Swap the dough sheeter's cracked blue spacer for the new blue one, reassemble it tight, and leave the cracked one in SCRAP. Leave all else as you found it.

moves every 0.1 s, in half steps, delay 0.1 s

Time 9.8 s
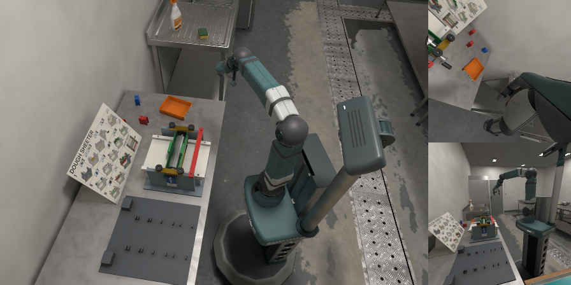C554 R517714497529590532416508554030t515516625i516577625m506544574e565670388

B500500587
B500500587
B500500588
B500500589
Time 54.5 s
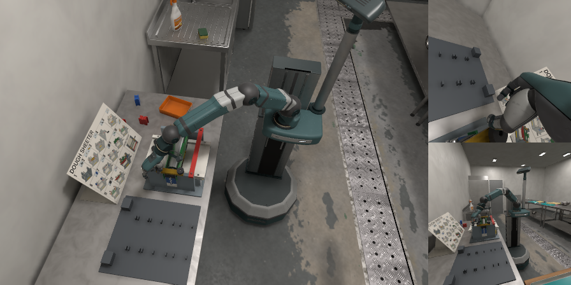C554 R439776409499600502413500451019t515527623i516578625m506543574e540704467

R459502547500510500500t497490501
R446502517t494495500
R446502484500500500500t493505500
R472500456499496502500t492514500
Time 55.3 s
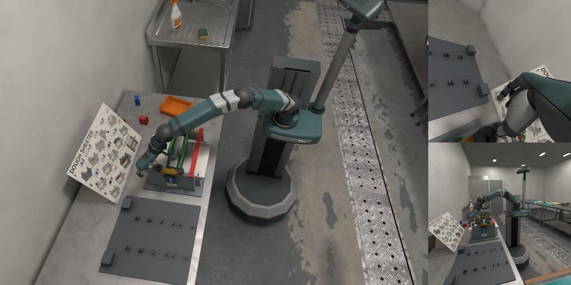C554 R434776410499600502412500452023t505523623i516578625m506543574e536710466

R526502554498506499500t508494501
R489502559500510500500t503492501
R459502547500510500500t497491501
R445502519t493494501
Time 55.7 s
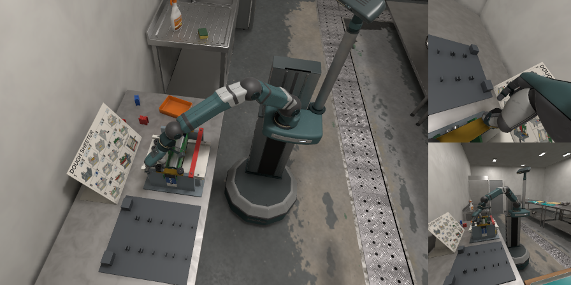C554 R440775415499600501411500454025t529521624i516578625m506543574e541701469

R443504489500500500500t489504501
R466504458500494500500t491516501
R501504441499492502500t494523500
R536504455499492502500t503520499
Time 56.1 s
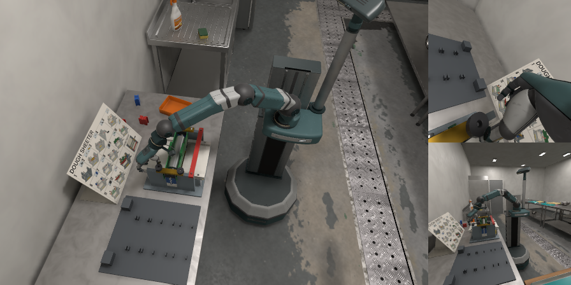C554 R431775417500600502410501456046t514500624i516578625m506543574e534710468

R559500487t508508499
R548498526t505501500
R522500554500506500500t502496501
R487502558500510500500t499494501
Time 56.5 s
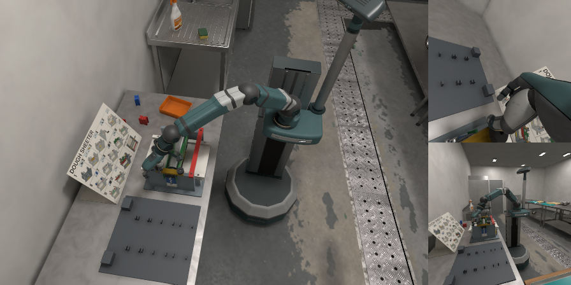C554 R440776410499600501413500452021t517525623i516578625m506543574e540704467

R458500544500510500500t494496500
R444502512t493502500
R448504479500500500500t497507499
R480502453500494500500t500504500
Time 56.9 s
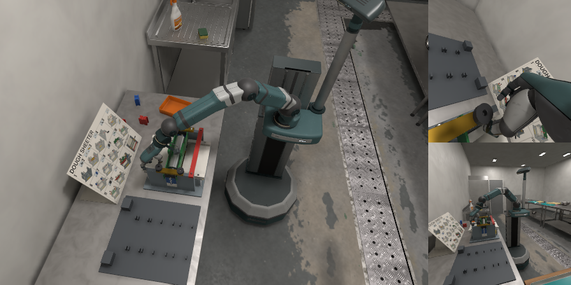C554 R434775419500600501410500457031t514515624i516578625m506543574e537705470

R511498448500492500500
R538500465500492500500t504499501
R554502492t505495501
R554500531499500502500t503492501
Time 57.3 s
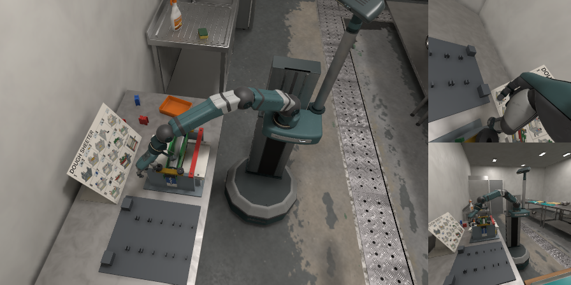C554 R434776409500600502412501452022t513524623i516578625m506543574e536710466

R540496558499506502500t500491501
R521496549
R509498524t497497500
Rt498500499
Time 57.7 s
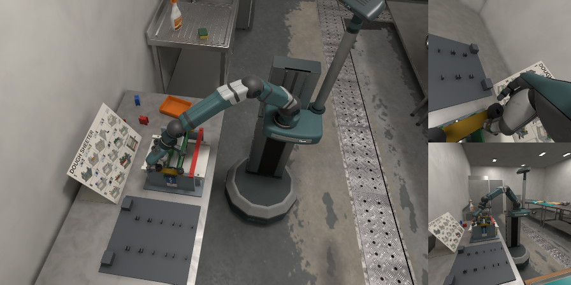C554 R442775417499600501411499454031t517515625i516578625m506543574e543699470

Rt499501499
Rt500505500i500497500
R500500500t500505500i499496500
hold
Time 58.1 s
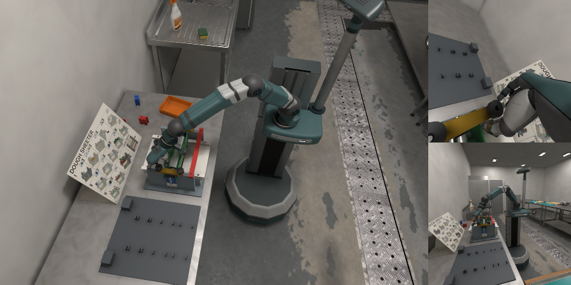C554 R443775418499600501411500454030t515516624i516577625m506543574e543698471

Rt500504500i500496500
Rt500504500i500496500
Ri500496500
Rt500504500i500496500
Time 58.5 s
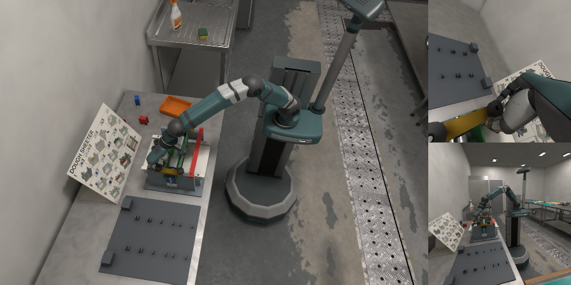C554 R443775418499600502411500454021t515521624i515572625m506543574e543698471

Rt500504500i500496500
Rt500504500i500496500
Rt500504500i500496500
Rt500499500i500496500
Rt500505499i501496499m500500499
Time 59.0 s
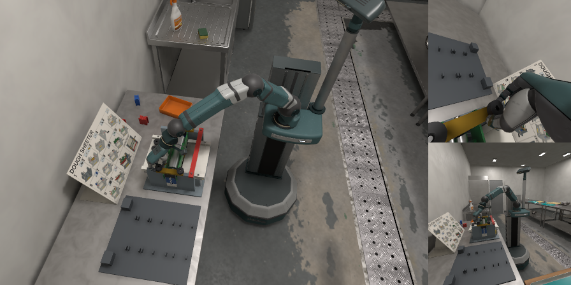C554 R443775418499600502411500454016t516525625i515568625m506543574e543698471

Rt500511497i501491497m500500497
Rt501517496i502486496
Rt501516496m500500497
Ri502486496m500500497
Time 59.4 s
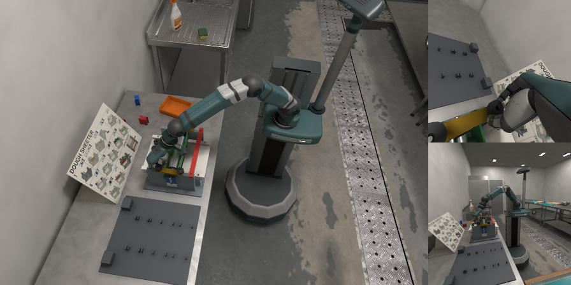C554 R443775418499600502411500454014t515526624i515566625m507543572e543698471

Rm500500497
Rm500500497
Rm500500497
hold
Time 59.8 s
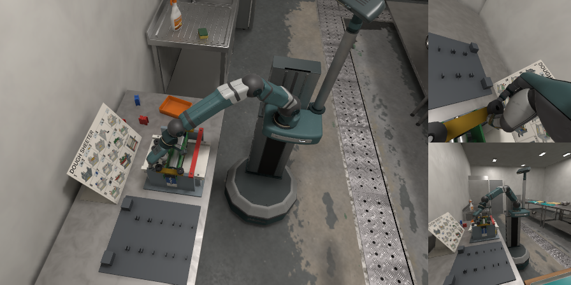C554 R443775418499600502411500454014t515526624i515566625m507543568e543698471

Rm500500497
R500498500
R500486500m500500497
R500472500
R497468503
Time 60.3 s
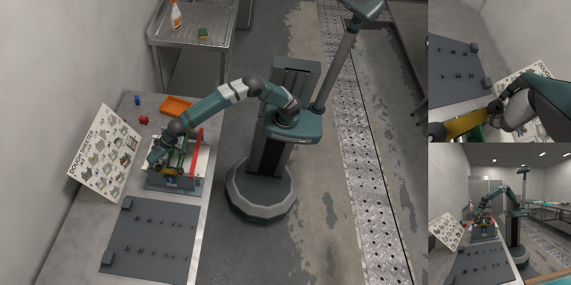C554 R443774418499600502411500454014t515526624i515566625m507543565e544698471

R494474508500502500500m500501499
R485498519500504500500
R472522533500508500500
R458544549500510500500
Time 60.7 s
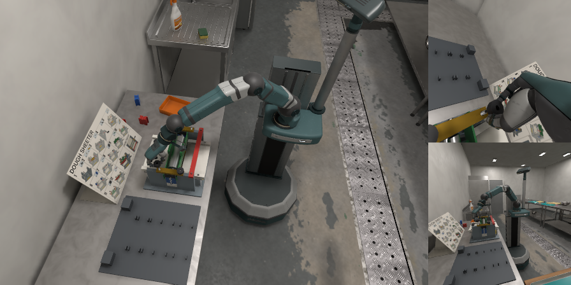C554 R441770419499600501411500455014t515526624i515566625m507544563e544697472

R448554560500512500500
R449560563500512500500
R454562558500512500500
R466554541
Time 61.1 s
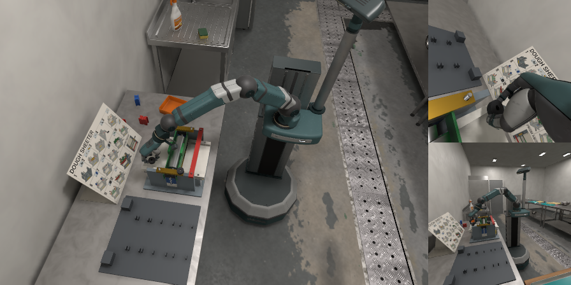C554 R431780431500600502407500463014t515526624i515566625m507544563e537704474

R483546523500504500500
R494528508
R498512504
hold
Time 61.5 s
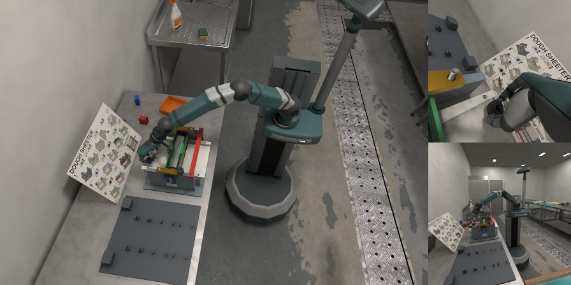C554 R427790436500600501406500466014t515526624i515566625m507544563e532709476

hold
R501510503
R503520503
R503524503
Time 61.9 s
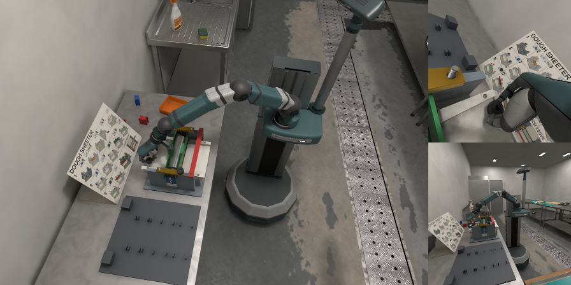C554 R427791437500600502406500466014t515526624i515566625m507544563e532709476

R502520501500500500500
hold
R500502500
hold
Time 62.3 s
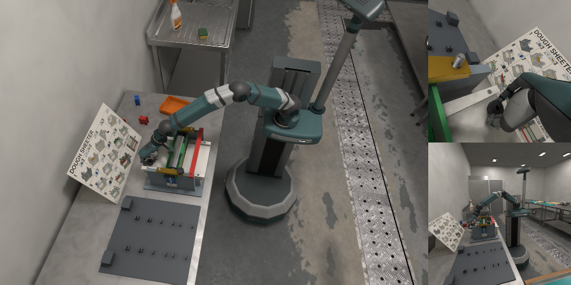C554 R427795437500600502406500466014t515526624i515566625m507544563e531710476

hold
Rt501508498i501493498
Rt500501500i500499500
Rt500498500i500502500
Rt500496500i500504500
Rt500490500i500509500m500499503
Ri500510500m500500506
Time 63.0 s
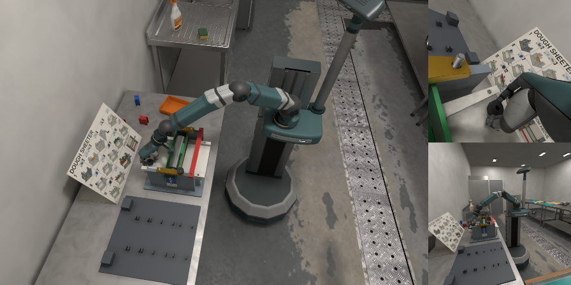C554 R427795437500600502406500466019t515524624i515569625m507544563e531710476

Ri500507500m500498507
Rt500498500m500500506
Rm500500506
hold
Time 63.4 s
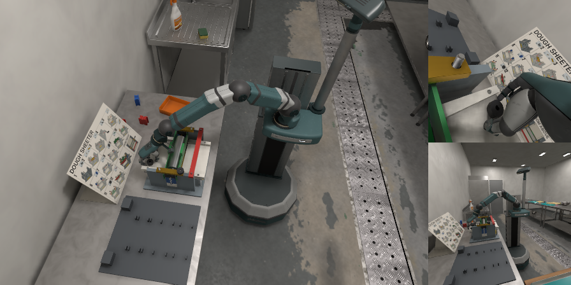C554 R427795437500600502406500466030t515516624i515578625m507543571e531710476

R500488500
R503466499
R512440492500498500500
R529422485500496500500
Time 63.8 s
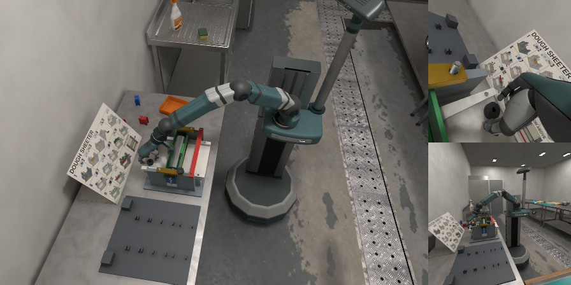C554 R427790437500600501406500466030t515516624i515578625m507544574e532709476

R547418473500494500500
R563430463500490500500
R575446455500488500500
R584458450501488498500
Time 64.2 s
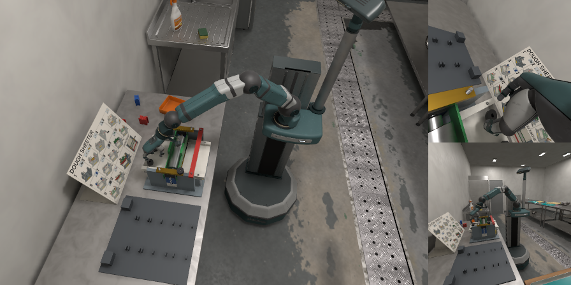C554 R438775431499600501408499461030t515516624i515578625m507544574e541698476

R588464448501486498500
R588466448501486498500
R585468449500486500500
R580468451500486500500
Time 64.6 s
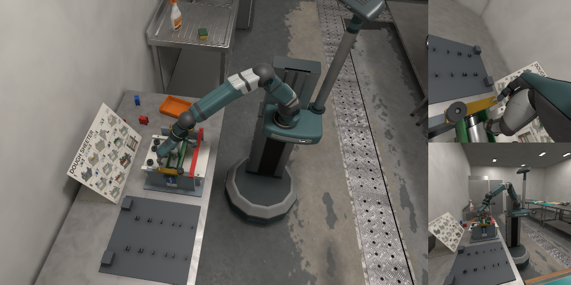C554 R456767421499600502412500452030t515516624i515578625m507544574e553688475

R567478458501488498500
R550494468501492498500
R530514478
R514530489500498500500
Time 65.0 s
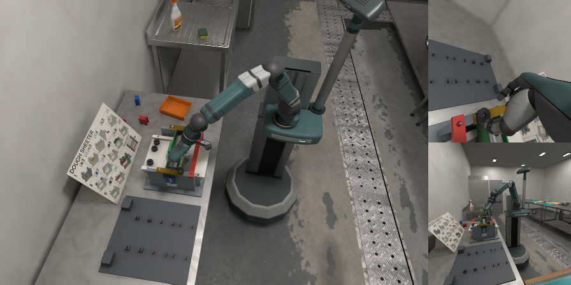C554 R468764413499600501416500445030t515516624i515578625m507544574e562683475

R504530495
R501516498
hold
hold
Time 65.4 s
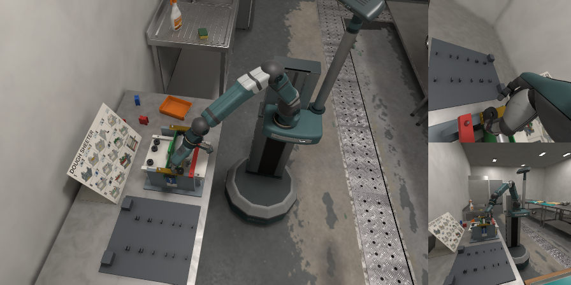C554 R469769412499600501417500445030t515516624i515578625m507544574e562683474

hold
R500518500
R499534497
R499540497
R496534498500500500500
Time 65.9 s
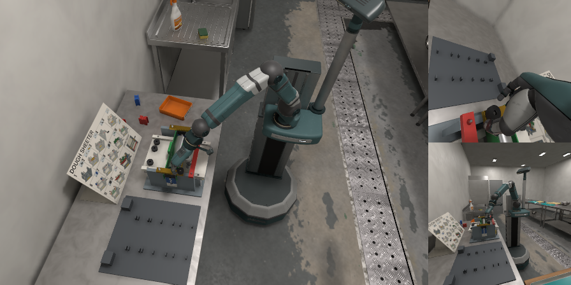C554 R469772412499600501417500445030t515516624i515578625m507544574e560684474

R484522493
R469508486
R462500500500504500500
R466500522500506500500
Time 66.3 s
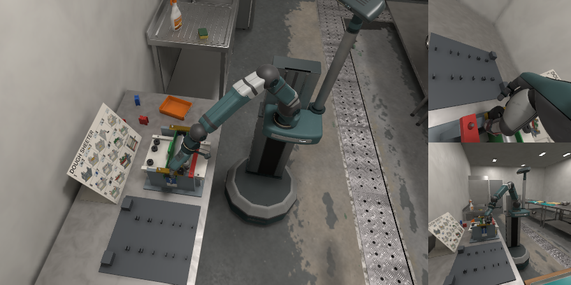C554 R466777411499600502417500445031t516515624i515578625m507544574e557687471

R477500522499506502500
R486500511t494510499
Rt495512499
Rt497513499
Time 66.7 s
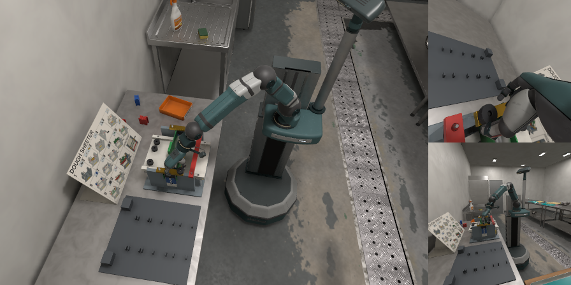C554 R462777414499600501415500448038t517508625i515578625m507544574e554688472

R498500499500500500500t499513499
hold
R492498503t503511499
R485498509500502500500
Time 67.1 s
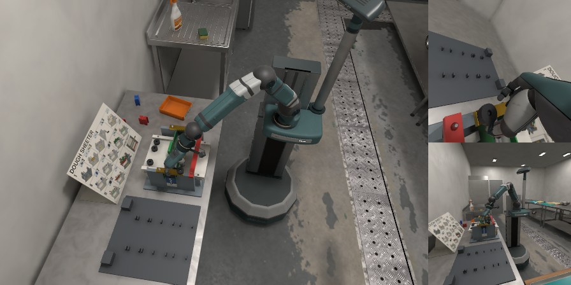C554 R462777414499600502415500448031t511515624i515578625m507544574e554688472

R475498497t505509500
R466498473t505506500
R481500454500496500500t505503500
R509500447500492500500t504498500
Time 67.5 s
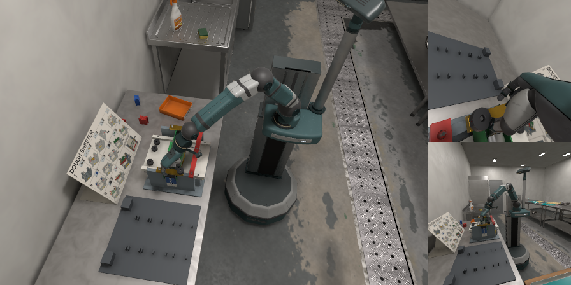C554 R457777413500600501414500448023t514523624i515578625m507544574e551691470

R537498462499490502500t504496501
R554500492t504493501
R546498523t501492501
R528500550500504500500t499490501
